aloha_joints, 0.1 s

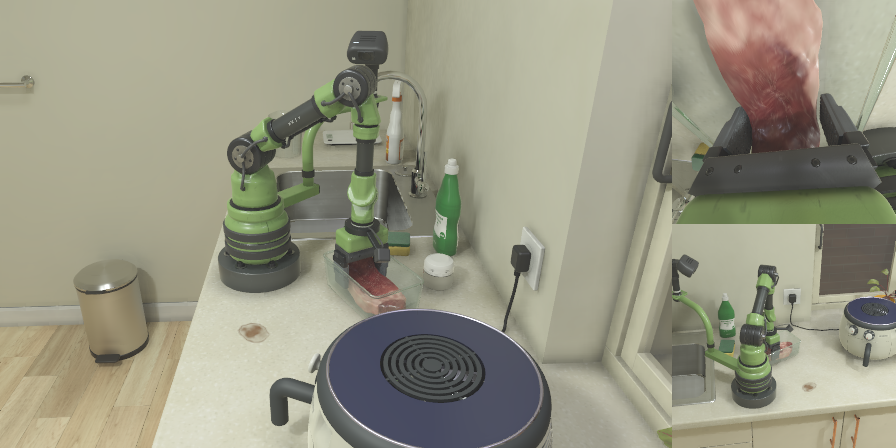R joints -22 51 131 -3 -2 44, 215 89 40, -1 0 -100, -31 -95 0, 81. Camera 832 -670 611, -61 67 -42, 74 67 0
[-0.392, 0.888, 2.283, -0.053, -0.027, 0.771, 0.86]

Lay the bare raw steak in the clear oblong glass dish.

[-0.391, 0.885, 2.287, -0.063, -0.032, 0.784, 0.86]
